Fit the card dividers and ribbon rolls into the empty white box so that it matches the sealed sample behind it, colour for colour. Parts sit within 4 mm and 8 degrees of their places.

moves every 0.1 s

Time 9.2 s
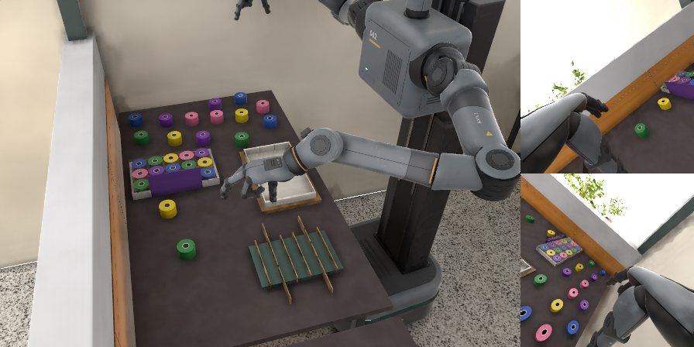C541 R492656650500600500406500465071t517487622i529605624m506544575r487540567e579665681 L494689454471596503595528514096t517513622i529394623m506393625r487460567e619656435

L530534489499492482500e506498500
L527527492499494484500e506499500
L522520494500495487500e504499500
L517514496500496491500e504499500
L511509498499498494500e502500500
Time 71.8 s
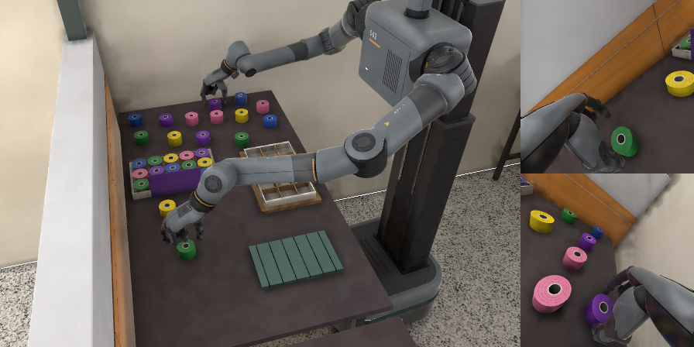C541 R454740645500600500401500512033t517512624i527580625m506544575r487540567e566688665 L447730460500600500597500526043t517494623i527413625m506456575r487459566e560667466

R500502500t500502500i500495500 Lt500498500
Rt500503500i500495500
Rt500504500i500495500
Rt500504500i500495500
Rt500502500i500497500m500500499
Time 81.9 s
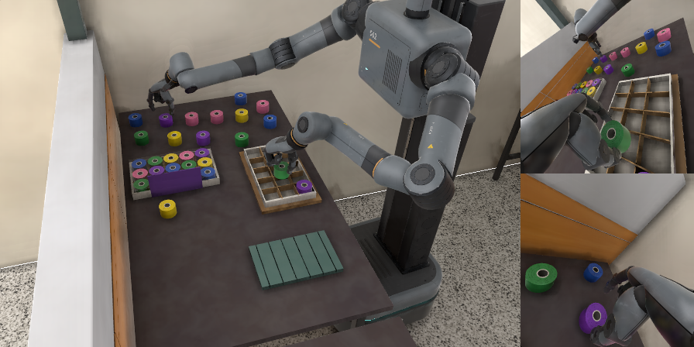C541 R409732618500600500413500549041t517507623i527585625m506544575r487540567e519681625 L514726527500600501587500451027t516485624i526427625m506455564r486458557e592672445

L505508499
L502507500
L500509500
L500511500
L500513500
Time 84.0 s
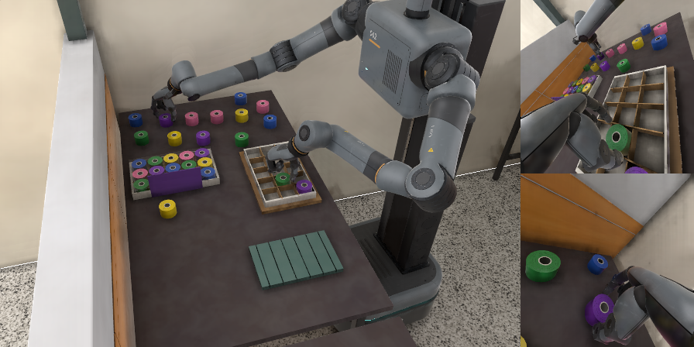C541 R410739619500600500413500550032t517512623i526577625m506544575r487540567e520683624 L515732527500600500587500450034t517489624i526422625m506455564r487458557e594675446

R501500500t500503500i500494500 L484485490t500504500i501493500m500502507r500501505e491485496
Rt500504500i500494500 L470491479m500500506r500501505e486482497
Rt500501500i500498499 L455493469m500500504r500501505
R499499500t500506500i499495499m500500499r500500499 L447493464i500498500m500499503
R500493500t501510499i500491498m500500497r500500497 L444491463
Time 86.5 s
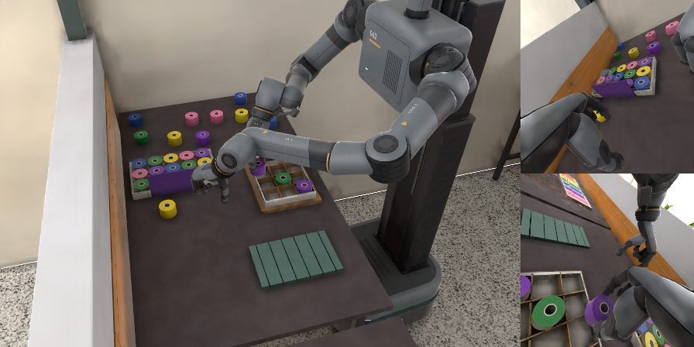C541 R498725528500600500448500415027t516515624i526573625m506544564r487542556e539699632 L464721494500600499586500449041t517493624i527415625m506456575r487460567e569659453

R521503477500494500500
R512503488t503511499m500501500r500501500
R506502495
R502501498499500499500
R500500499
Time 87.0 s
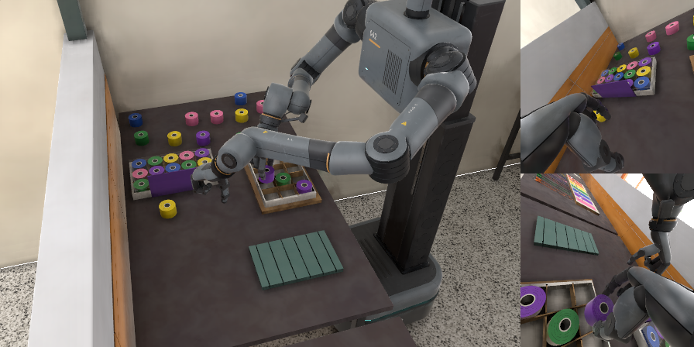C541 R503726523500600500450500413027t517515624i526573625m506545564r486543556e539700627 L464721494500600500586500449041t517493624i527415625m506456575r487460567e569659453

hold
hold
hold
R501504502
R501509502
R501511502
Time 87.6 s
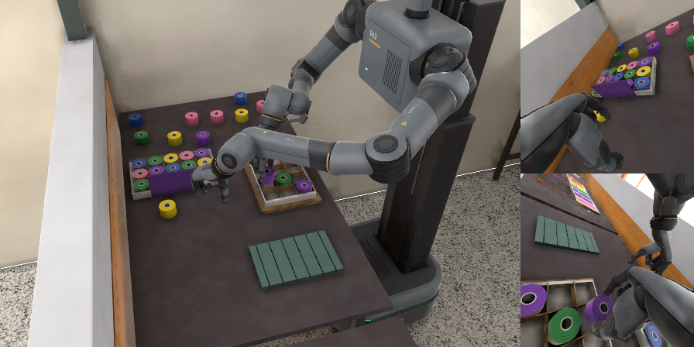C541 R503728523500600500450500413027t517515624i526573625m506545564r486543556e540700628 L464721494500600500586500449041t517493624i527415625m506456575r487460567e569660453

R500512501
R500514500
R500514499
R500511500
R500509501
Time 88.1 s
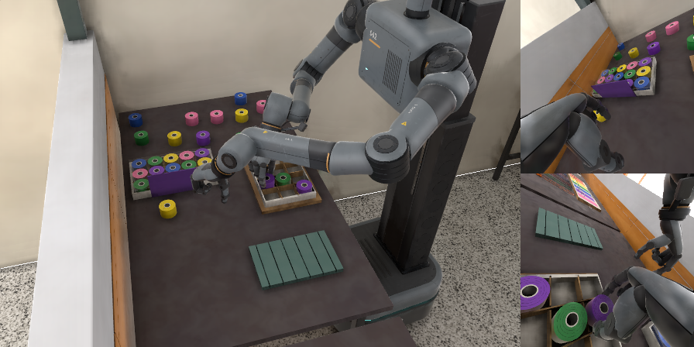C541 R503735523501600500450500413027t517515624i526573625m506545564r486543556e542701628 L464721494500600500586500449041t517493624i527415625m506456575r487460567e569660453

R500505500
hold
hold
hold
hold
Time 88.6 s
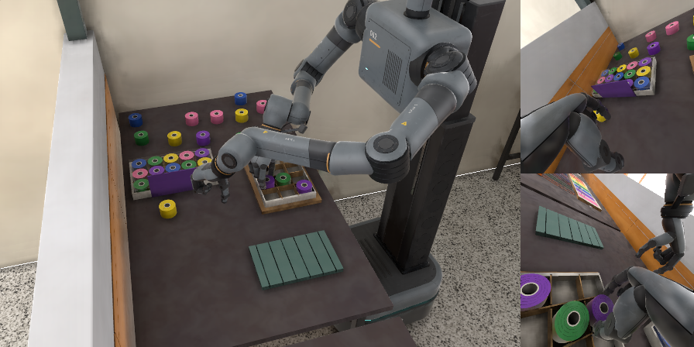C541 R503736523500600500450500413027t517515624i526573625m506545564r486543556e542702628 L464721494500600500586500449041t517493624i527415625m506456575r487460567e569659453

Rt501506499i499494499
R500500501t500501500i500499500
Rt500499500i500501500
R500499500t500499500i500502500
R500496500t500498500i500502500
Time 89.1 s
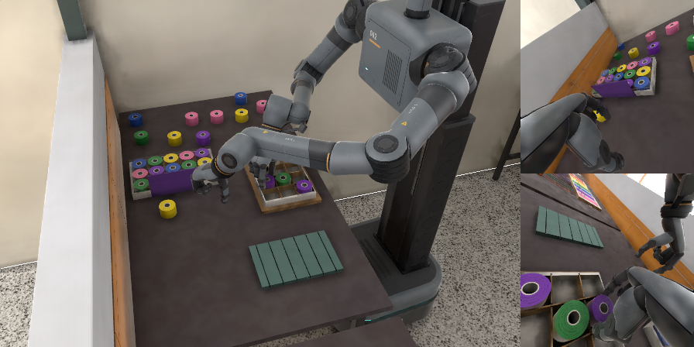C541 R503736523500600500450500413030t517513624i526575625m506545564r486543556e542702629 L464721494500600500586500449041t517493624i527415625m506456575r487460567e569660453

R500491499t500497500i500503500
R500485500t500496500i500506500m500499504r500499504
R499482503500501500500t500499500i500504500m500499507r500499505 L501500502
R491487517500503500500t500495500i501507500m500499507r500499505 L502500509500501500500
R481495534500505500500t500497500m500500506r500499505 L504502520500502500500
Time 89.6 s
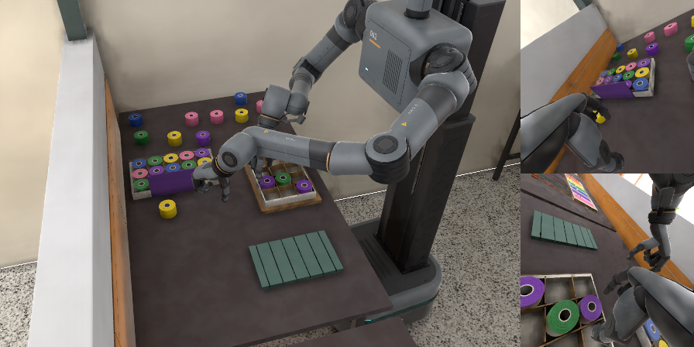C541 R500729528500600500447500415038t517509624i527582625m506543571r487542562e541700630 L465721496500600500586500448041t517493624i527415625m506456575r487460567e569660453

R472500551500509500500m500500504r500499505 L506503538500503500500e494502506
R467501560500513500500m500500503r500499504 L509504554500505500500e491504510
R466500564500517500500 L511504562500507500500e488507515
R467500563500519500500 L512505563500508500500e487508518
R468500563500518501500r500500501 L512505564501508500500e485508521
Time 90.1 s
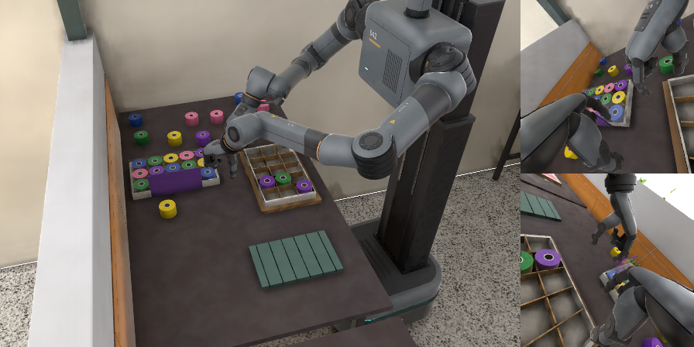C541 R482729561500600499426500433040t517507624i527585625m506543574r487540566e549695649 L470724526500600500579500439041t517493624i527415625m506456575r487460567e563663460

R468501565501517500500m500500501 L512505565501509500500
R469501565501516500500 L512505565500509500500
R471501565501515500500 L512505565500509500500
R473500567500514500500 L512505565500509500500
R474500568500515501500 L512505565500509500500
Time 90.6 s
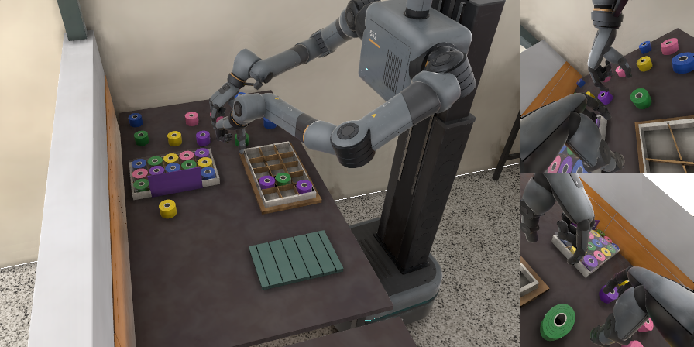C541 R468729593501600499411500455040t517507624i527585625m506543575r487540567e558689662 L476726558501600500569499428041t517493624i527415625m506456575r487460567e554667476

R476501568501515501500 L512505564501509501500
R478502563501514500500 L511505559501507501500e488502539
R483502548501509500500 L508505544500504500500
R489503531500504500500 L505505528500502500500
R494502516 L503504514
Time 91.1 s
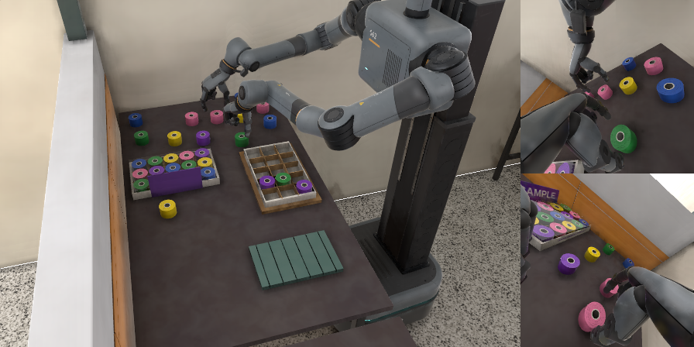C541 R457731623500600499404500473040t517507624i527585625m506543575r487540567e562684667 L481730586501600499560499420041t517493624i527415625m506456575r487460567e549669495

R497501507 L502501506
hold
R500500501 L500500501
hold
hold
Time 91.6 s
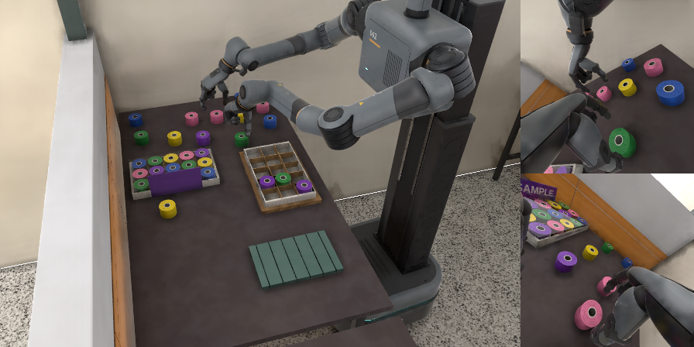C541 R456731624500600500404500473040t517507624i527585625m506543575r487540567e562684668 L481730587500600500561500420041t517493624i527415625m506456575r487460567e549669496

hold
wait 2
L499506497
L498513495t500499500i500503500
L499518496t500496500i500505500
L500518499i500505500
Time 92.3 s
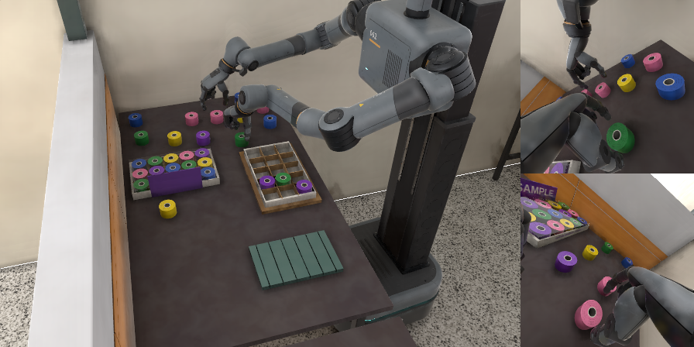C541 R456731624500600500404500473040t517507624i527585625m506543575r487541567e562684668 L481735586500600500561500421039t517492624i527417625m506456575r487460567e550671497

L500512500i500505500
L500506500t500497500i500505500
Li500505500
Lt500497500i500505500
Lt500497500i500505500
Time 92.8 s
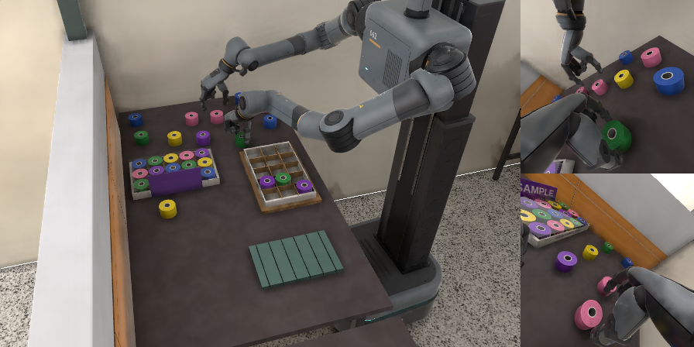C541 R456731624500600500404500473040t517507624i527585625m506543575r487540567e562684668 L481738586500600500561500420031t517488624i526425625m506456575r487460567e550672498

Lt500496500i500505500
Lt500499500i500501500
L500499500t500495499i500504499m500500499r500500499
L500492500t500491499i499508498m500500497r500500497
L501484499t500489499i499510498
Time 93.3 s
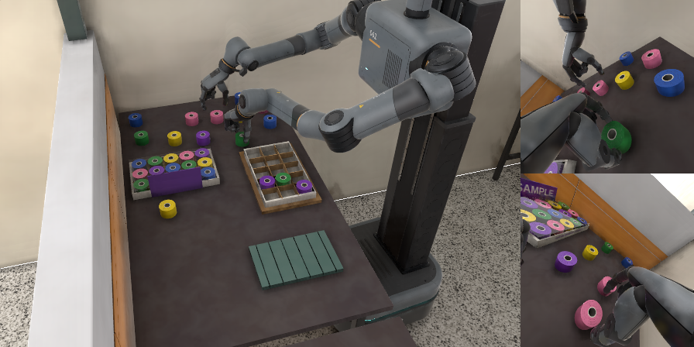C541 R456731624500600500404500473040t517507624i527585625m506543575r487540567e562684668 L481736586500600500561500421028t516486623i526427625m506456573r487460565e550672497

L507478494500499501500t501490499m500500497r500500497
L516476488500496500500t502489499i499511498m500500497r500500497
L530478477500490500500m500500497r500500497
L542484468500485500500m500500497r500500497
L549490463500484500500e528512452
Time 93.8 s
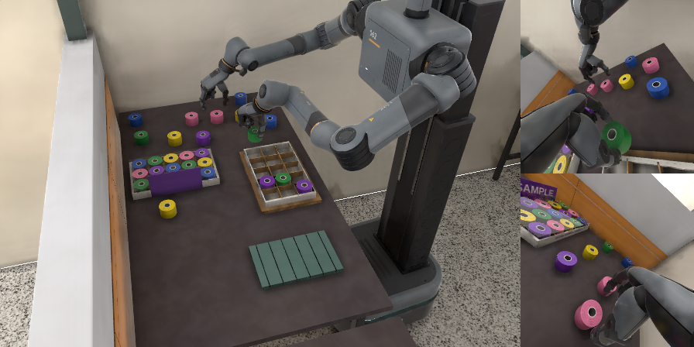C541 R456731624500600500404500473040t517507624i527585625m506543575r487541567e562684668 L493726577499600500571501429027t516485623i526427625m506456569r487460561e555673481

L551494462500484499500m500500497r500499497
L549498463500485499500
L546499466499486499500
L535501475499491499500m500500497r500499498
L521503484
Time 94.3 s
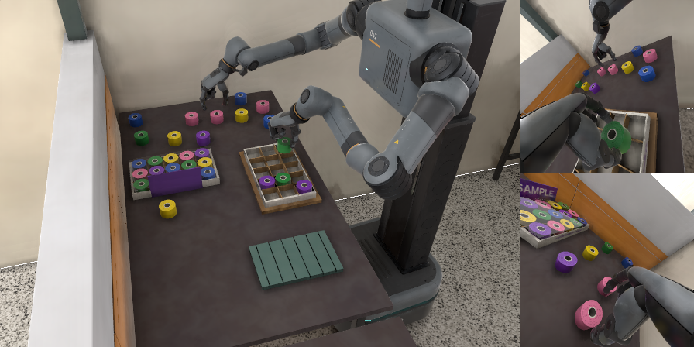C541 R456731624500600500404500473040t517507624i527585625m506543575r487540567e562684668 L518724558499600501587501450027t516485623i526427625m506456565r487458557e574680461

L511504491
L506503496
hold
L501500499
L500500499500499500500
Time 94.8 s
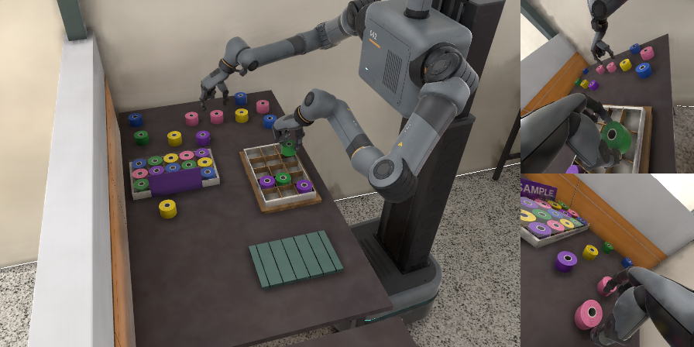C541 R456731624500600500404500473040t517507624i527585625m506543575r487541567e562684668 L520725556500600500587500450027t516485623i526427625m506456564r487458556e576680459

L500500500
hold
hold
hold
L500504500
L500509500
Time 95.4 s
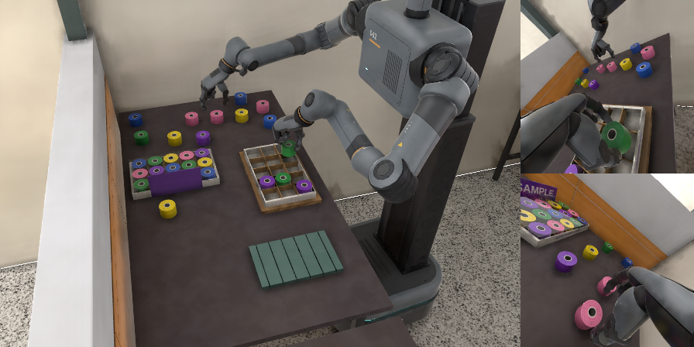C541 R456731624500600500404500473040t517507624i527585625m506543575r487541567e562684668 L520726556500600500587500450027t516485623i526427625m506456564r487458556e577680459

L500512500
L500512500e502502500
L500513500
L500514500t503489499m500499500r500499500
L501512500
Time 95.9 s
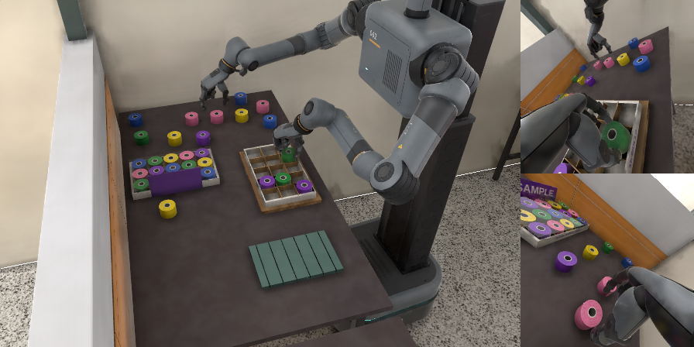C541 R456731624500600500404500473040t517507624i527585625m506543575r487541567e562684668 L520733556500600500587500450027t517485623i526427625m506456564r486458556e578682460

L501510500
hold
L500501500
hold
hold
hold
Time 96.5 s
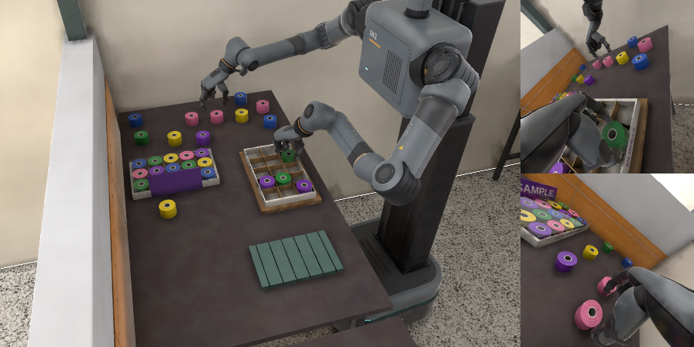C541 R456731624500600500404500473040t517507624i527585625m506543575r487541567e562684668 L520735556500600501587501450028t517486623i526428625m506455564r486457556e579684460

R502506497 Lt501494499i500505499
R504513495t500501500i500497500 L500500500500501500500t500501500i500501500
R504518497501501500500t500503500i499495500 Li500499500
R502518499 Lt500502500i500498500
R500512500t500503500i499495500 L500496500t500502500i500498500
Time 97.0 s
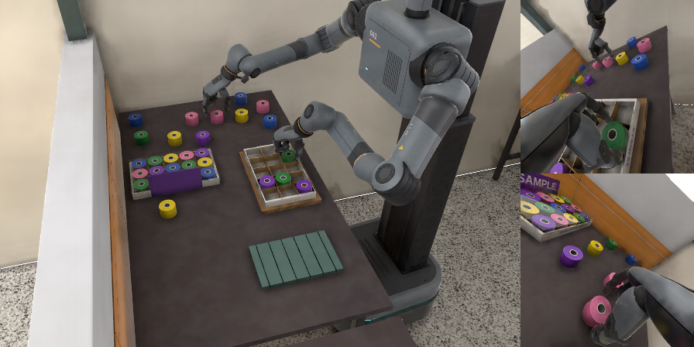C541 R458738623500600500403500474036t517509624i527581625m506543575r487540567e563687666 L520735556500600501586501450031t517488623i526426625m506455564r486457556e579683460

R499506500t500503500i499495500 L500491500t500503500i500497500
R500503500i499495500 L500485500t500503500i501494500m500501504r500501504
Rt500503500i499495500 L499482497t500501500i500495500m500501507r500502506
Rt500503500i499495500 L495486485t500504500i501492500m500502508r500503507
Rt500504500i499495500 L490492470t500503500m500500506r500501506
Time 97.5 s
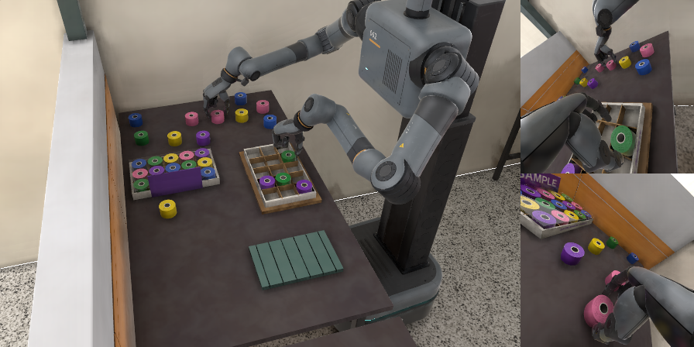C541 R457739623500600500403500474030t517512624i526574625m506543575r487540567e563687665 L520728553500600500586501450036t517491623i527419625m506457570r487459562e579680457

Rt500501500i500498500 L486494455t500502500m500500504e515475473
R500498499t501505500i500495499m500500498r500500499 L486494445m500499503r500500503
R500492499t501510499i499491498m500500497r500500497 L487493441
R501483498t501511499i499490498 L490493441499501499500
R505476491500498500500t501513499i499489498m500500497r500500497e498491507 L492493440
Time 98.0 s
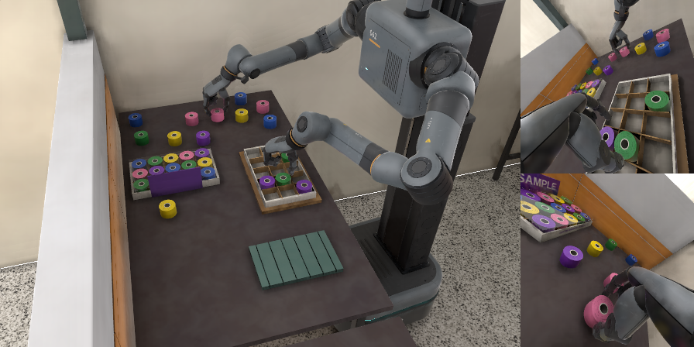C541 R458736623500600501403500474028t516514624i526572625m506543573r487541565e563686666 L512725524500600500586500449041t517493623i527415625m506456575r487460567e590665442

R510473479500495500500i499488498m500500497r500500497e497491507 L494493439
R517477460500492500500m500500497r500500497e496496502 L498494439500500500500
R524484444500488500500m500500497r500500497e494502496 L500494444
R528492437500486500500 L501495459
R529497437500486499500m500500497r500500497 L501497475
